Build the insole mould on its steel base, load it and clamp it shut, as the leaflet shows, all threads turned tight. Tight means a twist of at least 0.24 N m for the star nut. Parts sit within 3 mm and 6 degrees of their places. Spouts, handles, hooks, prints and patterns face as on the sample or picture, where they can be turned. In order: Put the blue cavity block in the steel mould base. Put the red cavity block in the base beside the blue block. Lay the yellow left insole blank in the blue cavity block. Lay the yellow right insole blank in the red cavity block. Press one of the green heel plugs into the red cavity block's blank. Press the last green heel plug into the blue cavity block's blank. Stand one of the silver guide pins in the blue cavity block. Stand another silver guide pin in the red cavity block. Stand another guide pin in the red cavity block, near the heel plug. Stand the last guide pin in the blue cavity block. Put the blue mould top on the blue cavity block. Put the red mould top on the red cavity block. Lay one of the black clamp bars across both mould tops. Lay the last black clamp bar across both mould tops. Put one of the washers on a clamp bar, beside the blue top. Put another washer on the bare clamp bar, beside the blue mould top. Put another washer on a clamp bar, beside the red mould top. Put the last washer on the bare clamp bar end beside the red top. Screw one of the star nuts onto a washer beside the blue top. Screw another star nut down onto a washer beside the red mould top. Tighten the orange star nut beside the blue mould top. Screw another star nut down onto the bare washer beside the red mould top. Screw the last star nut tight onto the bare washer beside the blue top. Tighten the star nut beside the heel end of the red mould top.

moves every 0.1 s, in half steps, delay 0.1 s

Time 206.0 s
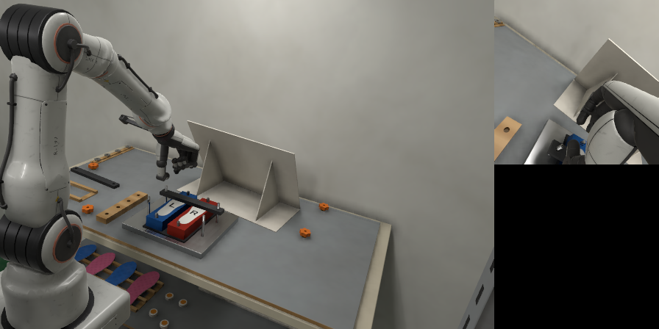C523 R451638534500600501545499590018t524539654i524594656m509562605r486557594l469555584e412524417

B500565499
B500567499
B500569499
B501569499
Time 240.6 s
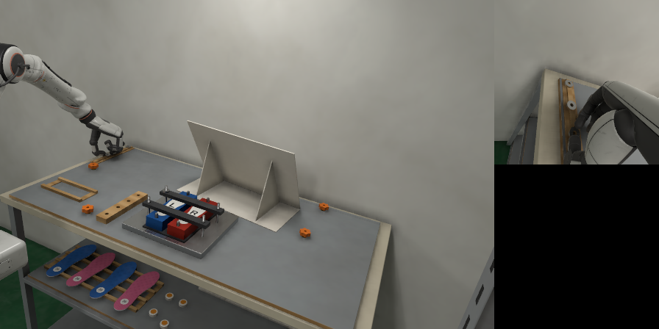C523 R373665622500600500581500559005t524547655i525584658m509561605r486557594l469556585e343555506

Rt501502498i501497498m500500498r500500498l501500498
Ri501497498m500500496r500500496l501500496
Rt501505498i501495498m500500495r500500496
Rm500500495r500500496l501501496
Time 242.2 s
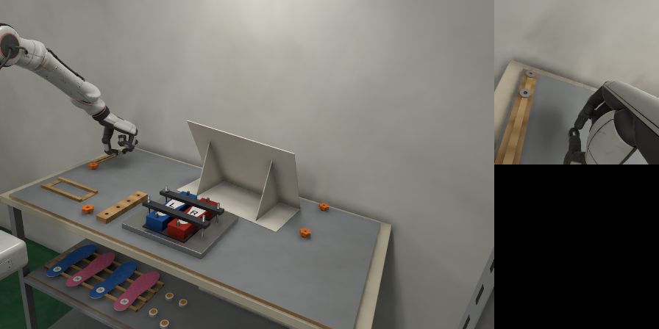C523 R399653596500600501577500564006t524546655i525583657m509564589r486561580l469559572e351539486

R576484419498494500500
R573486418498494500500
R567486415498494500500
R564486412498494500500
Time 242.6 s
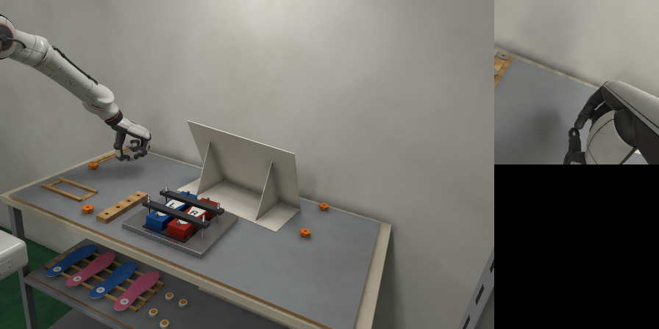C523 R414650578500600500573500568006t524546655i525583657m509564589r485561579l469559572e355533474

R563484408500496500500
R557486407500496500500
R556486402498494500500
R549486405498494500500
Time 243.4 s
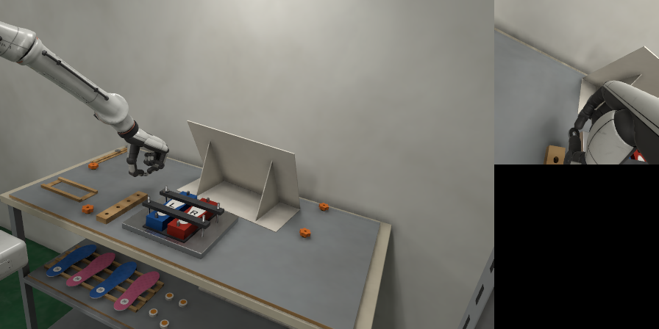C523 R433645540500600500568500574006t524546655i525583657m509564589r485561579l469559572e353525451

R531488403498494500500
R532488399498494500500
R532488399498494501500
R531492403498494501500
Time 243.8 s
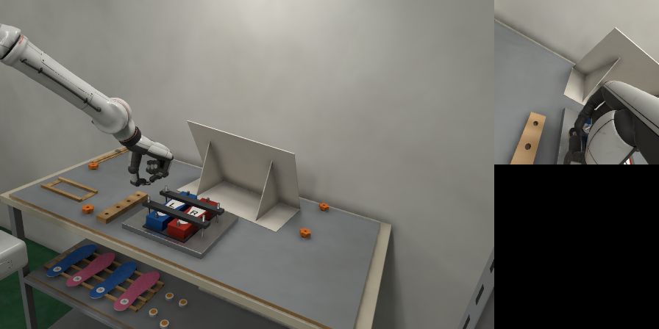C523 R440643518501600500564499576006t524546655i525583657m509564589r485561579l469559572e349524443

R525498420
R517504444
R507506471
hold
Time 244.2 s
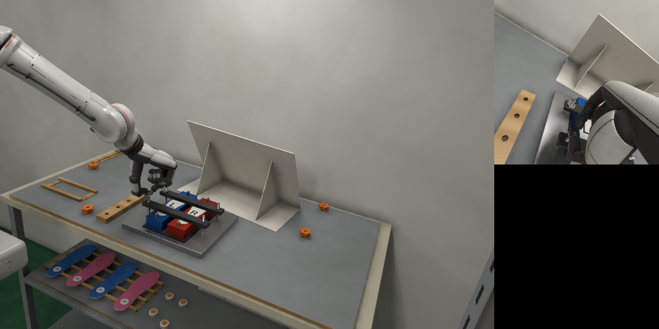C523 R444643505500600500563500577006t524546655i525583657m509564589r485561579l469559572e348523441

hold
hold
R500498500
hold
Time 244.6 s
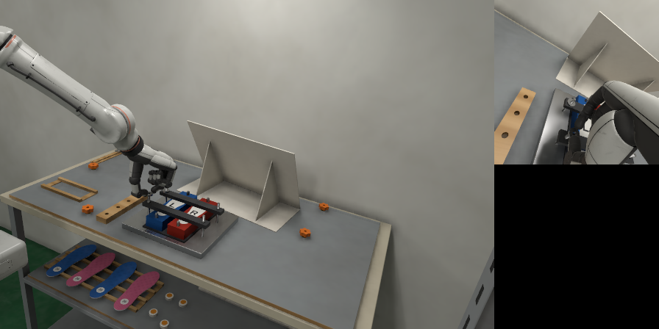C523 R444643506500600499563500577006t524546655i525583657m509564589r485561579l469559572e348523441

R500500500500498500500
R498504501502498500500
R498508501504498499500
R498508500
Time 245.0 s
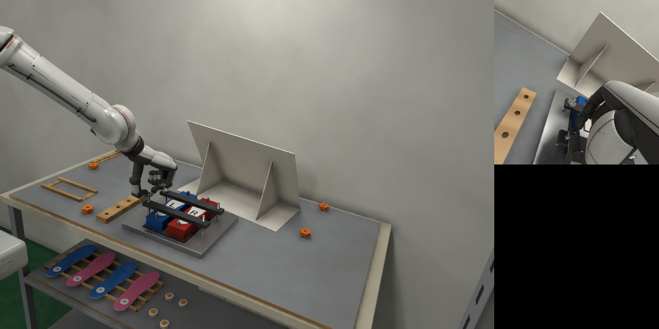C523 R444644506500600501562499578006t524546655i525583657m509564589r485561579l469559572e348523442

R500508498
R500508500
R500510500
R498510500t501505498i501495497
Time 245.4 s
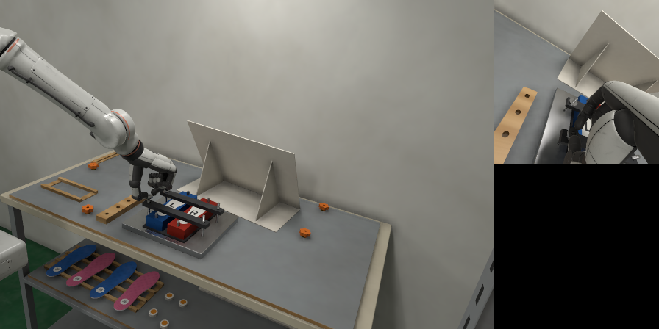C523 R444646506501600501562498578006t524546655i525583657m509564589r485561579l469559572e350524442

R498510500t501503499i501497498m500500501r500500501l501500501
R500508500m500499503r500499503l501499503
R500508500m500499505r500498504
R498508500t500503499l501498503
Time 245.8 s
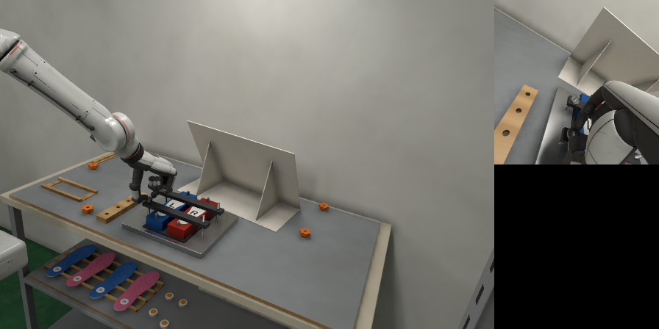C523 R444648506501600501562498578005t525546655i526582657m509563593r486560583l469558575e351524443

R498508500m500500503r500499502l501499502
R498508500
R498508500
hold
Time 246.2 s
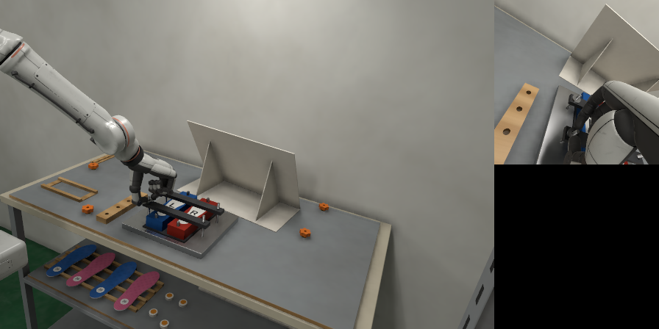C523 R444650506501600502562498578006t524546655i526583657m509563595r486559585l469557577e352524443

Rm500499501r500500501l501500501
R498498500t501504498r500499500l501500500
Rm500500499r500500499
hold
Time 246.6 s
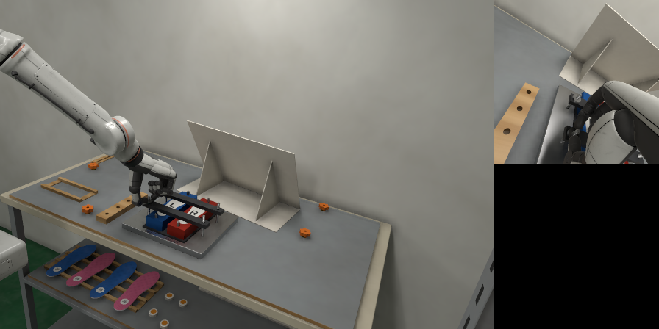C523 R444650506501600501562498578005t524546655i526583657m509562596r486559585l470557577e352524443

Rl500501499
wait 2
Rt500502499i500498499
Rt500501500i500499500
Rt500499500i500501500
Rt500498500i500502500
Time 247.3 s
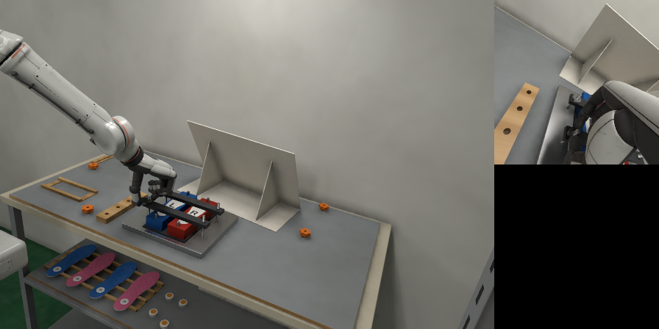C523 R444650506501600502562498578005t524546655i526583657m509563594r486559584l469558576e352524443

Rt500497500i500503500
Rt500495500i499507500m500499504r500500503l500499502
Rt500498500m500499507r500497505
Rm499500508r500497505l501497505
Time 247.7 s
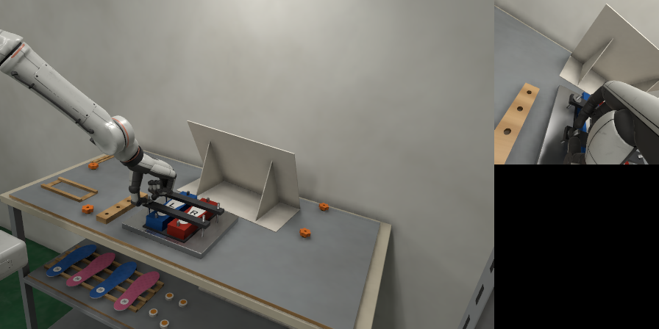C523 R444650506501600501562498578012t524542655i525589657m509562598r486558587l469557577e352524443

Rm499500506r500498505l501498504
Rl501498504
Rm500500502r500500503l501500503
Rm500500502r500501502
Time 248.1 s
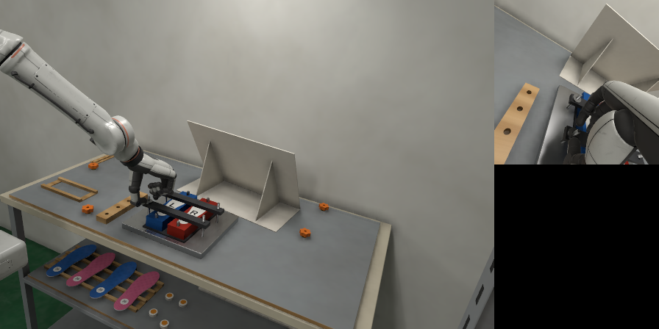C523 R444650506501600501562498578013t524543655i525591657m509561604r486556592l470555582e352524443

Rr500501502l500501502
hold
R497494503
R494484509
R480484526
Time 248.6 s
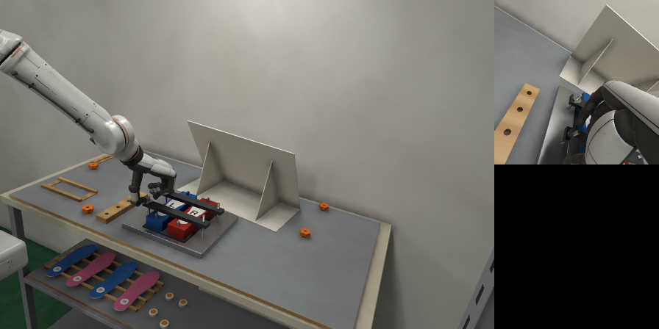C523 R443648508501600501562498578013t524543655i525591657m509561605r486557594l469556584e351524443

R459492554500502500500
R444500571500504500500
R443502577500504500500
R446500572500504500500
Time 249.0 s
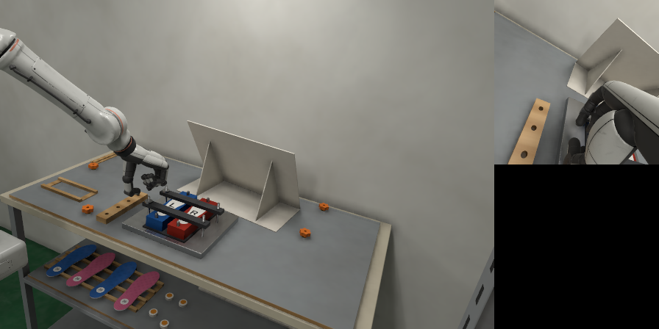C523 R432648523501600501564499577013t524543655i525591657m509561605r486557594l469556584e348524444

R450500564500504500500
R456500557502504500500
R459500554502504500500
R460498554502504500500
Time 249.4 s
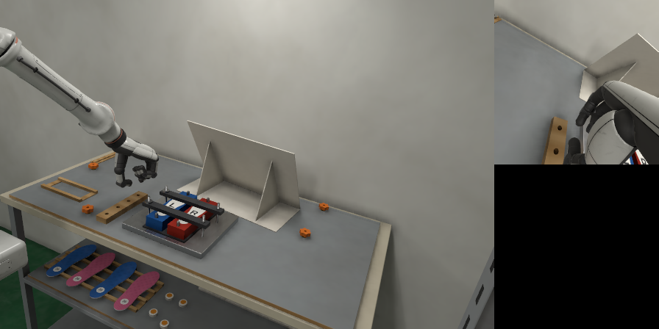C523 R424649533501600500566499575013t524543655i525591657m509561605r486557594l469556584e347524446

R460498554502504500500
R461500552501504502500
R458504558501504502500
R455504570502506500500
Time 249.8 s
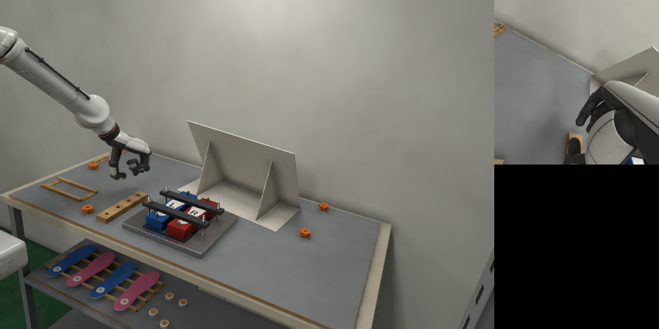C523 R416649546501600500568499573013t524543655i525591657m509561605r486557594l469556584e348524450

R451502577500506500500
R447502586500506500500
R447504592502506500500
R451504595502506500500
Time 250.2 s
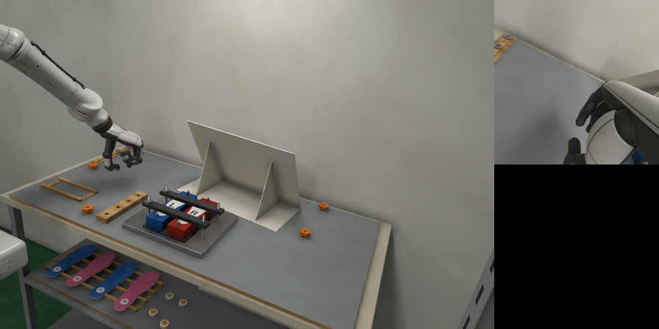C523 R405650565501600500572499569013t524543655i525591657m509561605r486557594l469556584e349527461

R452502598502506500500
R454502600502506500500
R456502599502506500500
R460502600502506500500
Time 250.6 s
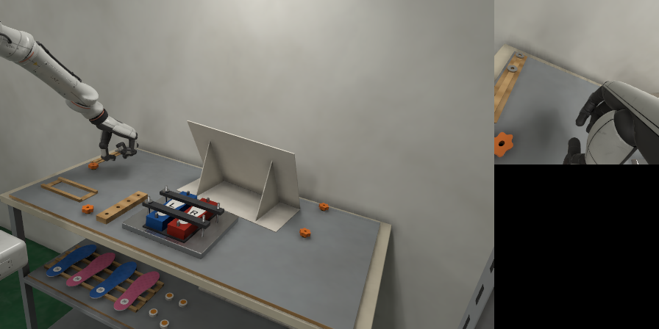C523 R394651590500600500576500565013t524543655i525591657m509561605r486557594l469556584e350533476

R462502602502506500500
R466502601500506500500
R468502601502506500500
R468504601502506499500
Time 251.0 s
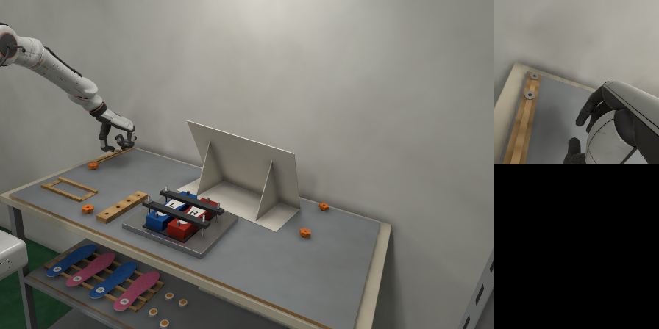C523 R388652609500600499579501562013t524543655i525591657m509561605r486557594l469556584e348544493

R470508602502506499500
R470516600502504499500
R472524592504504501500
R481534565
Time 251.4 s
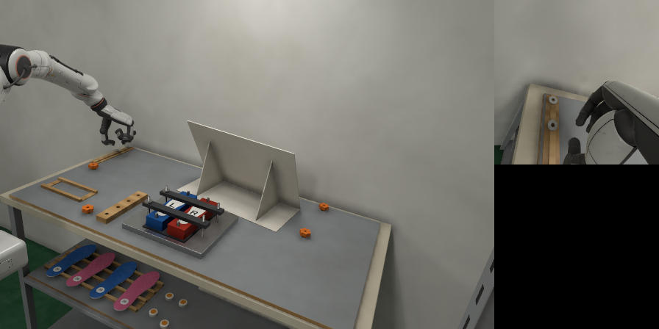C523 R381656633500600499581501558013t524543655i525591657m509561605r486557594l469556584e346561510

R490540535
R500526510
hold
hold
